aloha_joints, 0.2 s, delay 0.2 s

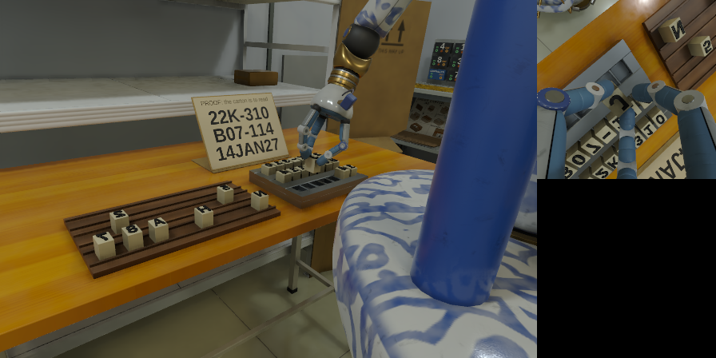R joints 11 41 29 110 7 42 -55, 432 181 98, -23 34 -91, 47 86 21, 24, tips 0 -23 146, 13 8 144, -19 12 146. Torso joints 519. Base. Camera -266 293 315, 93 -3 -37, -2 -100 5
[0.186, 0.710, 0.509, 1.913, 0.114, 0.741, -0.965, 0.17, 0.000, -0.023, 0.146, 0.013, 0.008, 0.144, -0.019, 0.012, 0.146, 0.519, 0.000, 0.000, 0.000]

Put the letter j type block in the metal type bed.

[0.266, 0.775, 0.469, 1.776, 0.069, 0.850, -1.050, 0.07, 0.000, -0.018, 0.144, 0.013, 0.008, 0.144, -0.014, 0.004, 0.144, 0.519, 0.000, 0.000, 0.000]
